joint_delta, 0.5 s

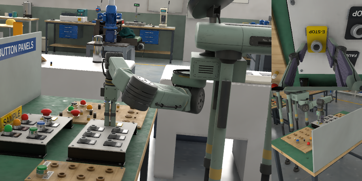R joints -68 100 70 137 68 96 108, 529 -13 55, 0 0 -100, 0 100 0, 48. Torso joints 618. Base. Camera 253 1642 532, 11 -97 -20, -99 -12 6

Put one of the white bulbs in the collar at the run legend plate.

R501505489495489505501507 B500500500
